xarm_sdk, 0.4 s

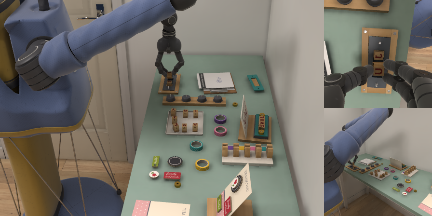R 524 214 75, -1 0 -100, -100 7 1, 17, tips 0 -20 176, 15 20 178, -15 20 178. Base. Camera 575 -1553 985, -5 84 -53, 100 3 -4
arm.set_servo_cartesian([524.4, 214.0, 74.7, 179.5, -0.3, -94.0])
arm.set_gripper_position(96)
arm.move_thumb(0.0, -19.7, 176.4)
arm.move_index(15.2, 20.2, 177.8)
arm.move_middle(-15.2, 19.9, 178.0)
base.move(0.0, 0.0, 0.0)

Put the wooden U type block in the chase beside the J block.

arm.set_servo_cartesian([524.9, 212.8, 59.7, 179.2, 1.3, -96.0])
arm.set_gripper_position(13)
arm.move_thumb(0.0, -15.9, 175.0)
arm.move_index(15.2, 18.1, 177.6)
arm.move_middle(-15.2, 17.9, 176.9)
